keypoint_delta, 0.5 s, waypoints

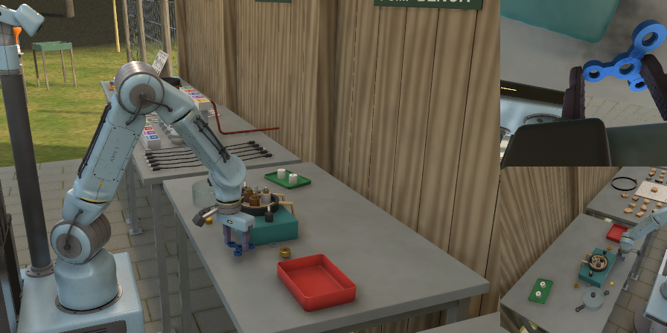R -66 634 1251, 0 100 -1, 76 0 -65, 53. Base. Camera 671, 0 32 95, 100 1 0

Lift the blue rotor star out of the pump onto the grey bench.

R499525498507499493493499507
